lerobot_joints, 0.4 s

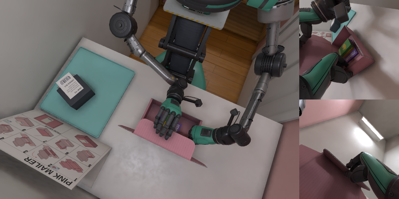R joints 60 8 -93 75 -63 -79 103, 601 79 1026, 98 -5 -18, 18 15 97, 0, tips 17 40 124, 24 53 126, 3 51 125, -13 48 121, -27 49 108. L joints 34 31 -21 79 70 -78 -83, 543 210 853, 25 1 -97, -3 100 1, 0, tips 15 -42 123, 16 -60 125, 7 -45 63, -10 -43 56, -22 -42 51. Torso joints 303. Base. Camera 685 61 1696, -26 -12 -96, -39 92 -1
{"right_j1.pos": 59.9, "right_j2.pos": 7.9, "right_j3.pos": -92.8, "right_j4.pos": 75.2, "right_j5.pos": -62.8, "right_j6.pos": -78.8, "right_j7.pos": 102.6, "right_grip.pos": 0, "right_thumb_x.pos": 16.9, "right_thumb_y.pos": 39.8, "right_thumb_z.pos": 123.8, "right_index_x.pos": 23.9, "right_index_y.pos": 53.4, "right_index_z.pos": 126.1, "right_middle_x.pos": 3.3, "right_middle_y.pos": 51.0, "right_middle_z.pos": 124.5, "right_ring_x.pos": -12.9, "right_ring_y.pos": 47.8, "right_ring_z.pos": 120.7, "right_little_x.pos": -27.2, "right_little_y.pos": 49.1, "right_little_z.pos": 108.5, "left_j1.pos": 33.8, "left_j2.pos": 30.5, "left_j3.pos": -20.5, "left_j4.pos": 78.7, "left_j5.pos": 69.7, "left_j6.pos": -78.3, "left_j7.pos": -82.6, "left_grip.pos": 0, "left_thumb_x.pos": 14.9, "left_thumb_y.pos": -41.7, "left_thumb_z.pos": 123.3, "left_index_x.pos": 15.7, "left_index_y.pos": -59.7, "left_index_z.pos": 124.9, "left_middle_x.pos": 6.6, "left_middle_y.pos": -45.2, "left_middle_z.pos": 62.8, "left_ring_x.pos": -10.3, "left_ring_y.pos": -42.6, "left_ring_z.pos": 56.1, "left_little_x.pos": -21.9, "left_little_y.pos": -41.6, "left_little_z.pos": 51.0, "t1.pos": 303.0, "forward.pos": 0.0, "left.pos": 0.0, "turn_left.pos": 0.0}

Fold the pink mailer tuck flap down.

{"right_j1.pos": 60.3, "right_j2.pos": 10.6, "right_j3.pos": -87.5, "right_j4.pos": 84.3, "right_j5.pos": -51.5, "right_j6.pos": -75.1, "right_j7.pos": 92.7, "right_grip.pos": 0, "right_thumb_x.pos": 17.2, "right_thumb_y.pos": 67.1, "right_thumb_z.pos": 110.6, "right_index_x.pos": 19.3, "right_index_y.pos": 34.4, "right_index_z.pos": 117.4, "right_middle_x.pos": 4.7, "right_middle_y.pos": 44.7, "right_middle_z.pos": 121.0, "right_ring_x.pos": -11.9, "right_ring_y.pos": 45.1, "right_ring_z.pos": 119.3, "right_little_x.pos": -27.5, "right_little_y.pos": 49.7, "right_little_z.pos": 108.8, "left_j1.pos": 33.9, "left_j2.pos": 30.5, "left_j3.pos": -20.6, "left_j4.pos": 78.4, "left_j5.pos": 69.6, "left_j6.pos": -78.4, "left_j7.pos": -82.7, "left_grip.pos": 0, "left_thumb_x.pos": 19.7, "left_thumb_y.pos": -68.6, "left_thumb_z.pos": 109.3, "left_index_x.pos": 21.0, "left_index_y.pos": -33.1, "left_index_z.pos": 112.4, "left_middle_x.pos": 6.5, "left_middle_y.pos": -44.7, "left_middle_z.pos": 63.0, "left_ring_x.pos": -10.2, "left_ring_y.pos": -43.6, "left_ring_z.pos": 55.6, "left_little_x.pos": -21.5, "left_little_y.pos": -41.6, "left_little_z.pos": 50.9, "t1.pos": 302.5, "forward.pos": 0.0, "left.pos": 0.0, "turn_left.pos": 0.0}
